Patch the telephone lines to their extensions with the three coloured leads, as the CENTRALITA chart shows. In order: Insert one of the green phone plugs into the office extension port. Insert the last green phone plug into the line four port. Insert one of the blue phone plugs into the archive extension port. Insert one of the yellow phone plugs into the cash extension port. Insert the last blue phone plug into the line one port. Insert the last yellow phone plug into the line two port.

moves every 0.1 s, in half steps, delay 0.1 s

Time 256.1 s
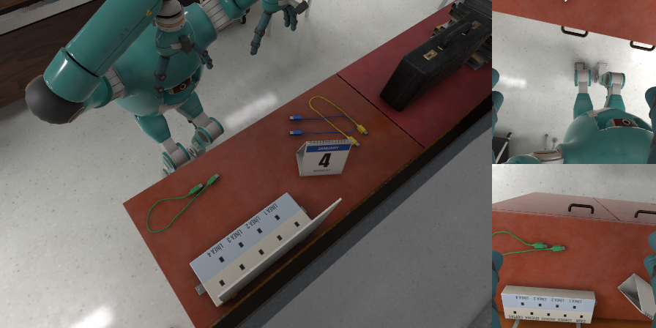C563 R462632380500600499570501571126t500425646i512574647m488574647e408609342 L517633419500600499429500429126t500575645i512426647m488426647e538611482

hold
B502500494
B507500479
B514501461
B519501447
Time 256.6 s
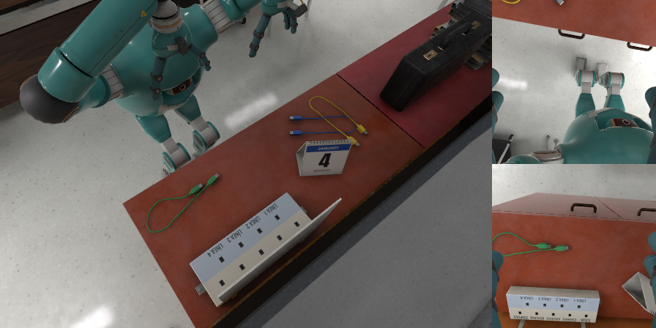C563 R459632376500600499574501567126t500425646i512574647m488574647e403609341 L516633412500600499425500433126t500575645i512426647m488426647e541611473

B521501442
B519501446
B514501458
B508500477
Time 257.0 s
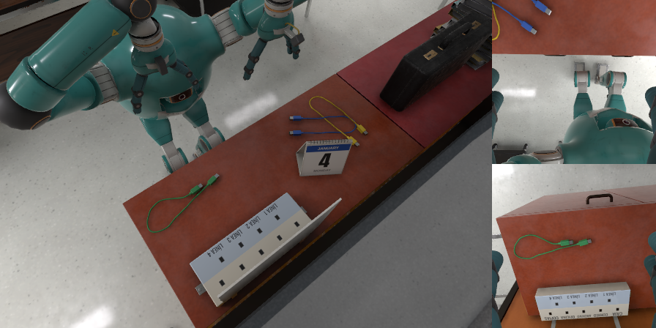C563 R452632365500600499583501556126t500425646i512574647m488574647e393609339 L514633393500600499417500445126t500575645i512426647m488426647e546611453

hold
hold
hold
hold
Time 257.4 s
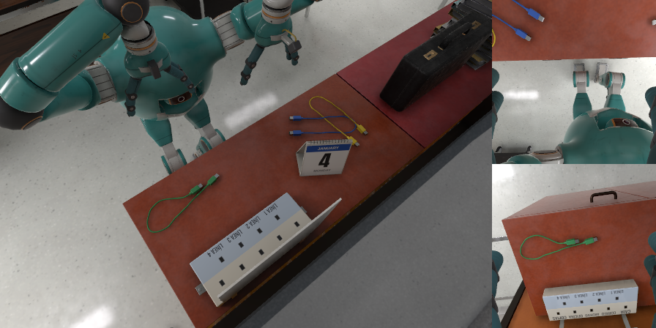C563 R450632364500600499584501554126t500425646i512574647m488574647e389609339 L513633390500600499415500447126t500575645i512426647m488426647e547611446

hold
R508516494500494500500t500505500i500495500m500495500
R515534490502484499500t500512500i500488500m500488500
R525554483503460498500t500511500i500489500m500489500
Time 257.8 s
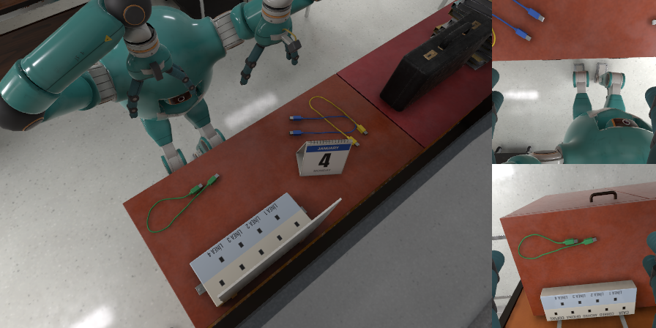C563 R451634363500600499583501556125t500428646i512570647m488570647e390610339 L513633390500600499415500447126t500575645i512426647m488426647e547611447

R532568479502436496500t500510499i500490499m500490499
R535576477502420496500t500507499i500490499m500490499e516550466
R535576477503414493500t500506500i500489500m500489500
R535578477503412491500t500506500i500488500m500488500
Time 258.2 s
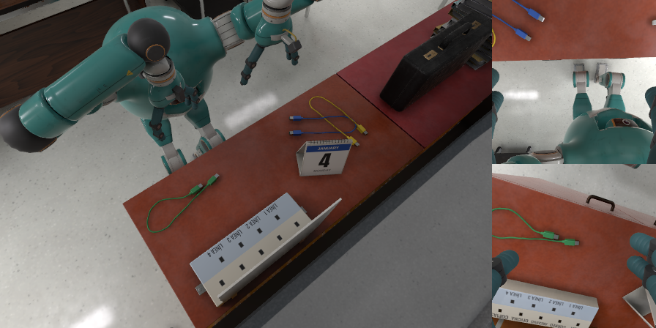C563 R458649359502600502547497588098t500441645i512556646m488556646e393619332 L513633390500600499415500447126t500575645i512426647m488426647e547611446

R533578478502414492500t500506500i500487500m500487500
R533578478501414490500t500507500i500488500m500488500e516560473
R534580480501412490500t500508500i500488500m500488500e513558477
R532580479499412488500t500509500i500488500m500488500e513560479
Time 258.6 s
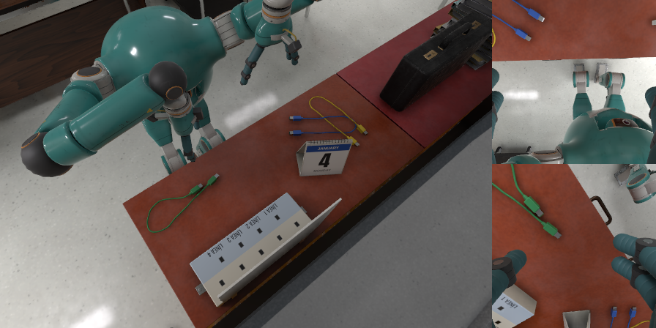C563 R466665354505600507484494599076t500449646i512541647m488541647e397632325 L513633390500600499415500447126t500575645i512426647m488426647e547611446

R532580479499414488500t500509500i500488500m500488500e511562481
R528580481498422489500t500509500i500488500m500488500
R525576483498434489500t500510500i500495500m500495500
R517564489497458492500t500512500i500495500m500495500
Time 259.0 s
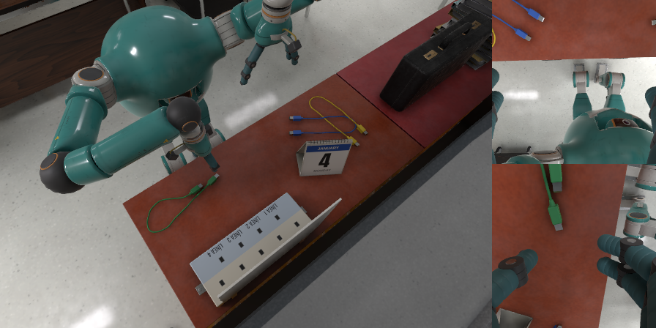C563 R472683350508599510431498572051t500459646i512527647m488527647e400645321 L513633390500600499415500447126t500575645i512426647m488426647e547611447

R512548492t500512500i500496500m500496500
R505526497500496500500i500499500m500499500
Rt500507498i500493498m500493498
Rt500503500i500499500m500499500
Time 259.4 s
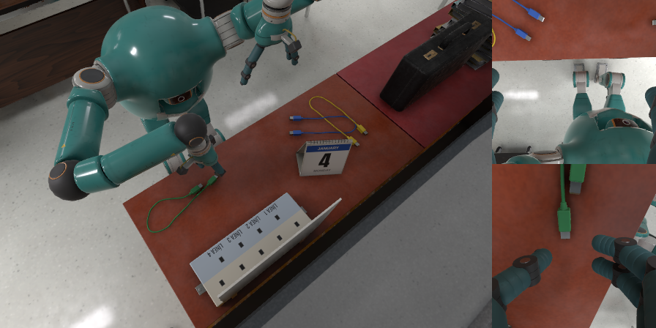C563 R474691349508599511422499562034t500473645i512523646m488523646e400653320 L513633390500600499415500447126t500575645i512426647m488426647e548611447

Rt500507498i500495499m500495499
Rt500501501i500502501m500502501
Rt500505499i500497499m500497499
Rt500499501i500502501m500502501
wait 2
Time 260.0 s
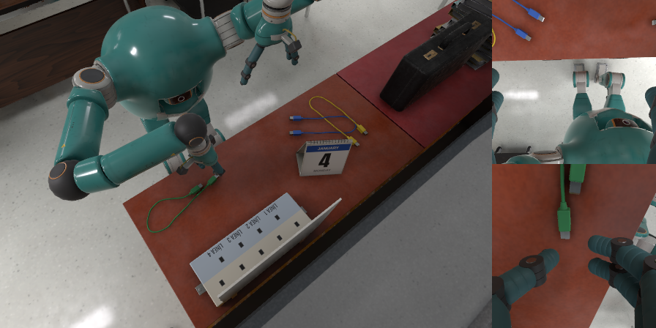C563 R474691349508599511422500562027t500478645i512521646m488521646e400653320 L513633390500600499415500447126t500575645i512426647m488426647e548611447

R493514493496502493500t500504500i500495500m500495500
R486528486491502489500
R483534485489502488500t500504500i500495500m500495500
R485534488489502488500i500498499m500498499
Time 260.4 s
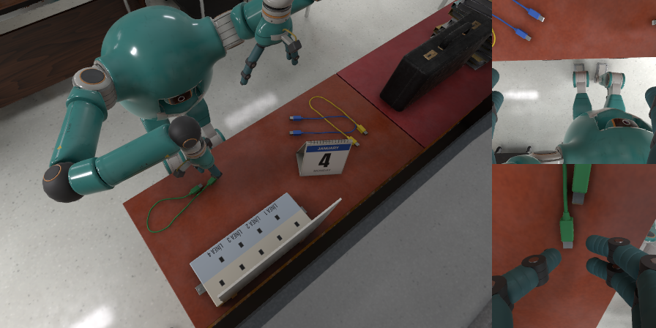C563 R472695347513599507423506563021t500480645i512518647m488518647e397654319 L513633390500600499415500447126t500575645i512426647m488426647e548611447

R490534492489502488500t500510496i500492497m500492497
R492532496491502489500t500502499i500498499m500498499
R496530498493502493500t500508497i500494498m500494498e486508500
R499526498t500497503i500503502m500503502e490504499
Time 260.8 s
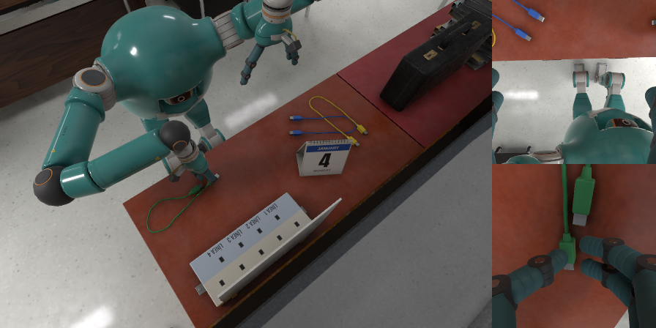C563 R470703345522597499425518563010t500486643i512513645m488513645e389658318 L513633390500600499415500447126t500575645i512426647m488426647e548611447

R505516497t500501500i500499500m500499500
R507510493t500495503i500504502m500504502
R509512492505500504500t500493503
R509512492507500507500t500492504
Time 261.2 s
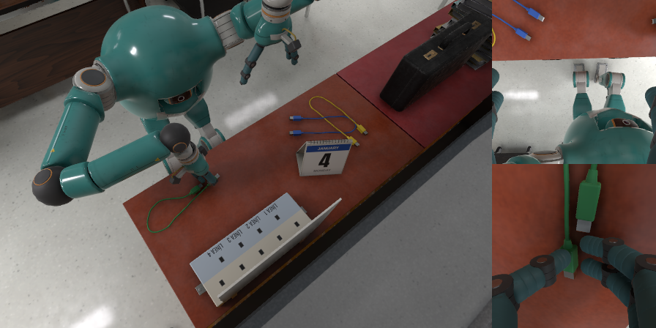C563 R472704344523597498425519563011t500486644i512514646m488514646e389658318 L513633390500600499415500447126t500575645i512426647m488426647e548611447

R508510494508500509500t500495502
R505510497508500509500
R505506497507500510500
R507504496506500508500t500501500
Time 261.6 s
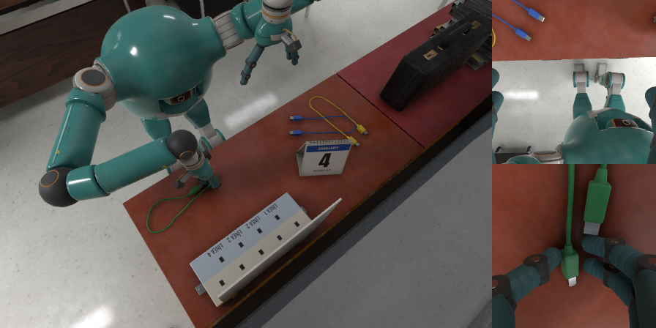C563 R473705343516599504424510565019t500480647i512515646m488516647e393659318 L513633390500600499415500447126t500575645i512426647m488426647e548611447

Rt500502500
Rt500503499
hold
Rt500507499i500496500m500495500
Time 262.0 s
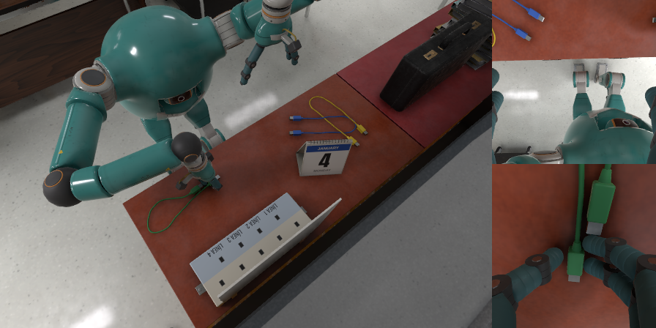C563 R473705343515599505424508565017t500482646i512516646m488516647e394659318 L513633390500600499415500447126t500575645i512426647m488426647e548611447

hold
Rt500505500m500494500
Rt500499500i500496501m500499500
Rt500511495i500493497m500491496
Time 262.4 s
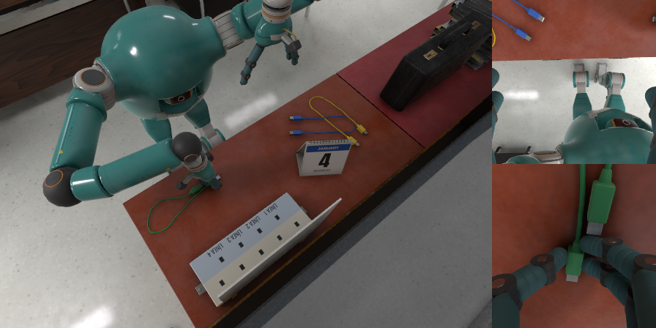C563 R473705343515599505424508564011t500486646i512513647m488514648e394659318 L513633390500600499415500447126t500575645i512426647m488426647e548611447

Rt500522488i500485493m500482491
Rt500531482i500478489m500475488
hold
Ri500479490
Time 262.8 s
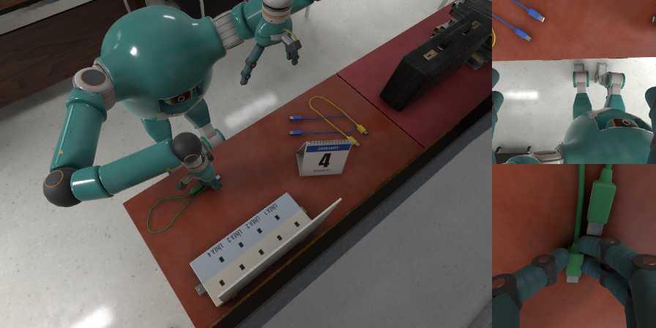C563 R474705343515599505424508564007t500489644i512511646m488513647e394659318 L513633390500600499415500447126t500575645i512426647m488426647e548611447

Rm500475488
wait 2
Rt500525486i500482491m500478489
Rt500512493i500492496m500489494
Rt500496500i500504500m500502499
Rt500490501i500508501m500507500
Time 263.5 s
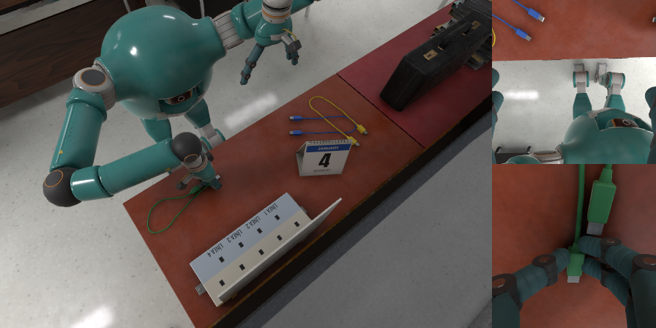C563 R474705343515599505424508565009t500488644i512512645m488514646e394659318 L513633390500600499415500447126t500575645i512426647m488426647e548611447

Rt500490501i500509501m500507500
Rt500492501i500509501
Rt500497501i500509502m500502500
Rt500500501i500508502
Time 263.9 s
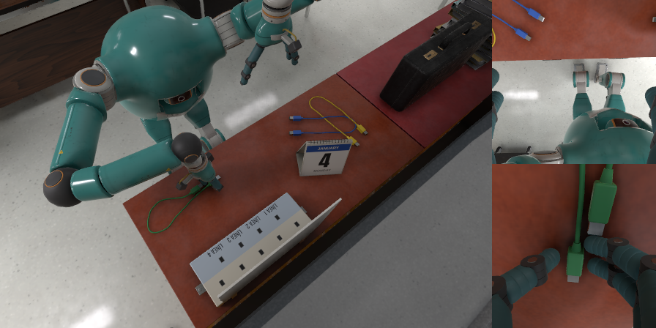C563 R474705343515599505424508564025t500478645i512518645m488520646e394659318 L513633390500600499415500447126t500575645i512426647m488426647e548611447

R500498500t500501500
R500494500i500507502
R500488500
R501480502i500501501
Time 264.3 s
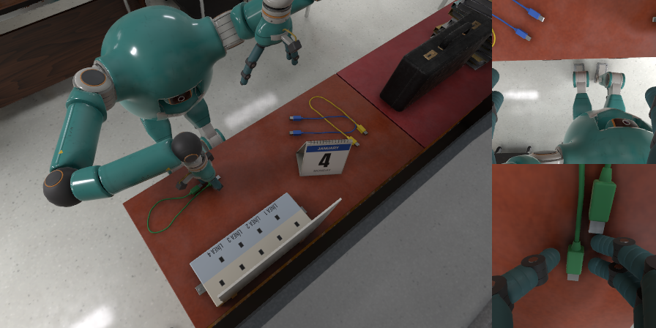C563 R474705343514599506424507564027t500479646i512524647m488520646e394659318 L513633390500600499415500447126t500575645i512426647m488426647e548611447

R503474505503500501500t500504500i500495500m500496500
R507472510505500504500i500493499
R508474512507498507500i500493499m500496500
R509478513507498507500t500503499i500496499
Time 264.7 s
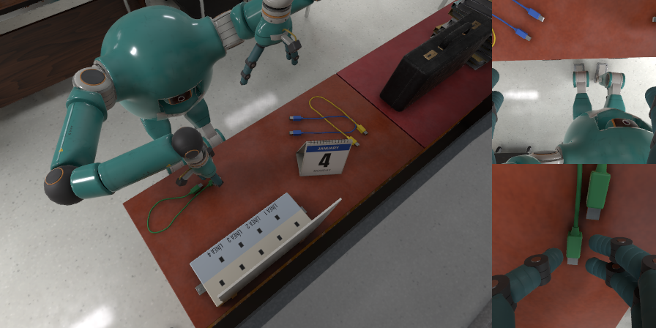C563 R474699344513599508424505565020t500482646i512520647m488517647e396657319 L513633390500600499415500447126t500575645i512426647m488426647e548611447

R508484512503500505500t500508497i500493498m500494498
R507488510502500503500t500501500i500498500m500499500
R504494507t500498501m500501500
hold
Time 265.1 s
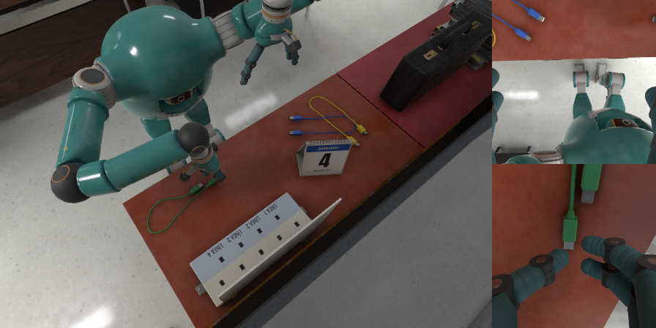C563 R476696347509599511423500564013t500485645i512516646m488514646e401655319 L513633390500600499415500447126t500575645i512426647m488426647e548611447

hold
hold
R491508497492504491500
R481518493481510482500
R478522493477512477500
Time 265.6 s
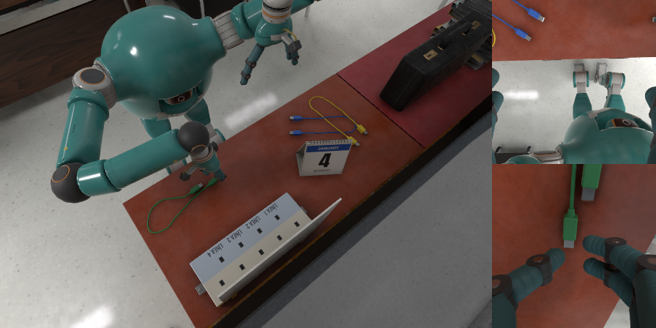C563 R475697346513599506425506566016t500483645i512516647m488516646e396656319 L513633390500600499415500447126t500575645i512426647m488426647e548611447

R482522495477512477500
R488522496477512477500e457498500
R492522498478510478500e469502501
R496522501487506487500
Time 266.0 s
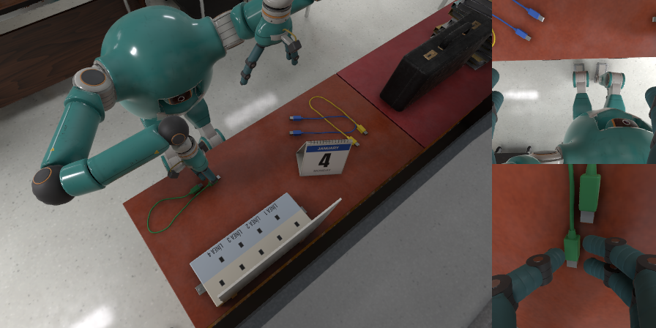C563 R472702345530595488434530569016t500483645i512516647m488516646e387656318 L513633390500600499415500447126t500575645i512426647m488426647e548611446

R498522501
R502516496
R506510494
R508510490502500503500
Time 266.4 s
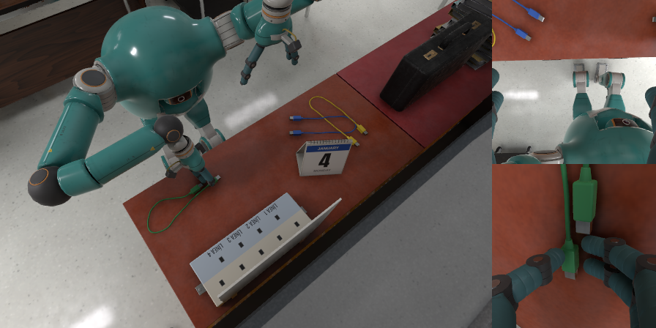C563 R472705345534593484436535569015t500483645i512514646m488516646e386658318 L513633390500600499415500447126t500575645i512426647m488426647e547611446

R508510490506500506500
R506510491507500507500i500503502
R506510494507500507500i500504502
R506510494509500506500i500505503
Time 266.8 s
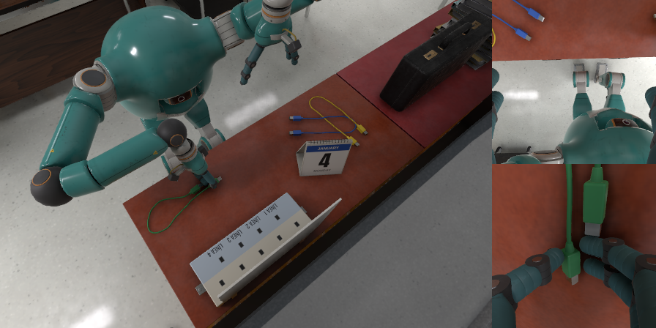C563 R473705343531594487436531570015t500482646i512513645m488516646e388659318 L513633390500600499415500447126t500575645i512426647m488426647e547611446

R506508494509498506500i500500502m500497500
R504508495506498506500i500499502m500496501
Ri500498502
Ri500498501m500495500
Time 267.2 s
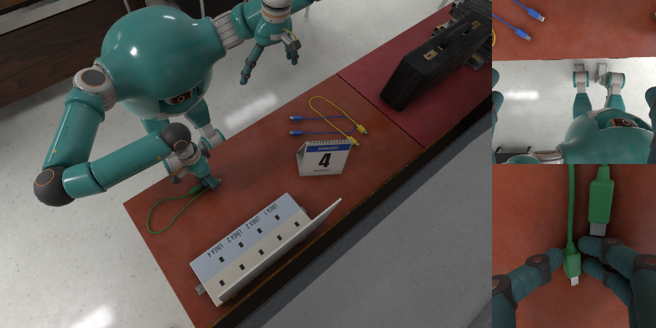C563 R474705342527596491434525571013t500482646i512510645m488514647e390659318 L513633390500600499415500447126t500575645i512426647m488426647e547611446

Ri500498502m500494500
Ri500498501m500499499
Ri500501502
Rt500512495i500496498m500491496
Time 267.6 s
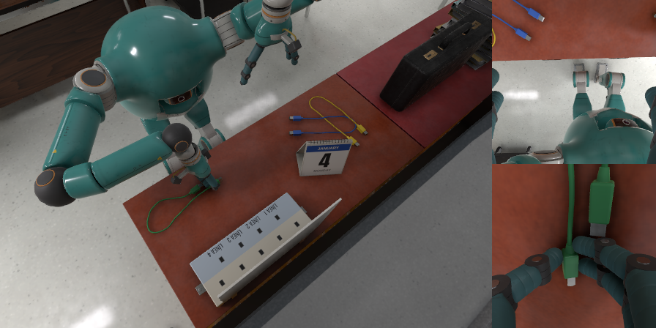C563 R474705343527596491434525571010t500481646i512506646m488511647e390659318 L513633390500600499415500447126t500575645i512426647m488426647e547611446

Rt500523489i500488494m500482492
Rt500530483i500481489m500476488
Rt500529484
hold
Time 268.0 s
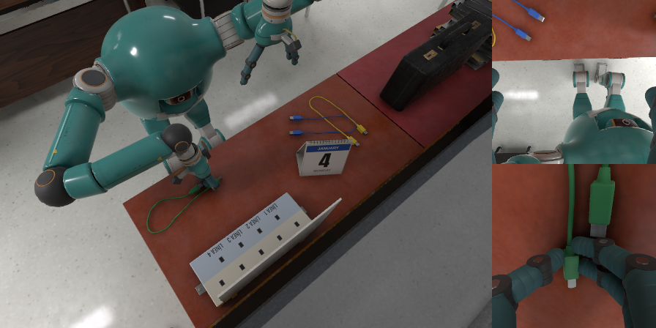C563 R474706342527596491434525571006t500484644i512505645m488509646e390659318 L513633390500600499415500447126t500575645i512426647m488426647e547611446

hold
R501482497
R501458494497498499500
R503432483481486496500t500526487i500484492m500479490
R507420471462474494500t500520491i500488495m500484493
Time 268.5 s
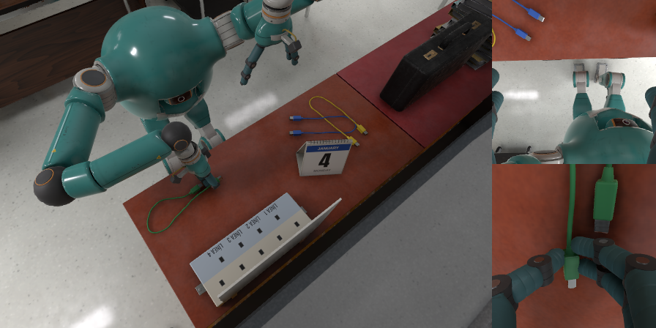C563 R474700341528595489433527569006t500484644i512505645m488509646e390655319 L513633390500600499415500447126t500575645i512426647m488426647e547611446

R511424455446464495500e498454508
R515436442436458497500i500488494e491458508
R517450431430458503500e497474507
R520460425428462507500e498486504
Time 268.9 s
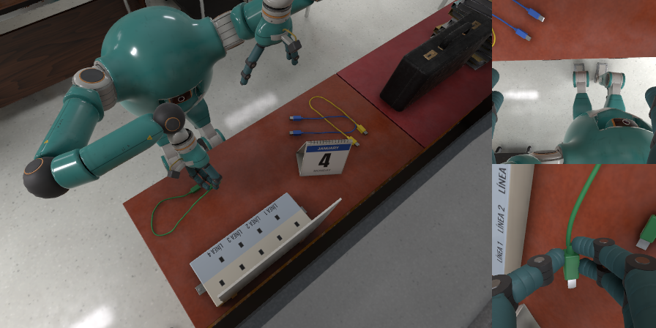C563 R477685330538584461420551532007t500484645i512506645m488509646e388647320 L513633390500600499415500447126t500575645i512426647m488426647e547611446

R521470419426466511500t500521490i500487493m500482492
R521478416426470515500t500524488i500484492m500480491
R523486415425474521500t500527486i500482491m500478489
R526492413425480524500t500528485i500481490m500477488
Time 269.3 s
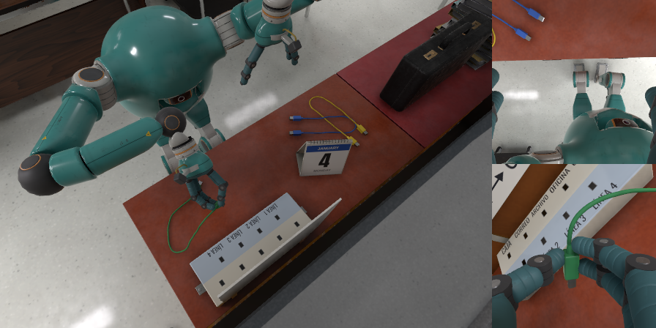C563 R482678314544562435414549488006t500484645i512506645m488509646e388647320 L513633390500600499415500447126t500575645i512426647m488426647e548611446

R529500414424484527500
R532506414427490527500
R537518415434494527500e540510500
R541526420447498521500e554494505
